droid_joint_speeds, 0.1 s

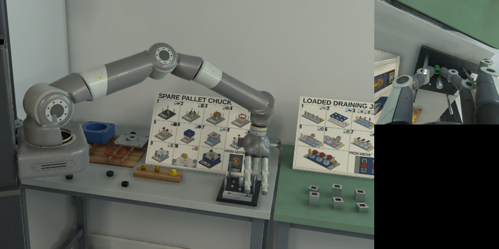R joints -19 71 -35 57 11 81 68, 747 23 792, -12 -4 -99, -22 -97 7, 10, tips 0 -17 176, 30 108 170, 0 17 178, -30 108 170. Torso joints 742. Base. Camera 10 -1425 1575, 30 89 -34, 95 -31 3

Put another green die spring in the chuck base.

[0.00, 0.00, 0.00, 0.00, 0.00, 0.00, 0.00, 1.00, 0.000, -0.015, 0.007, 0.000, -0.022, 0.025, 0.000, 0.033, 0.013, 0.000, -0.022, 0.025, 0.000, 0.000, 0.000, 0.00]
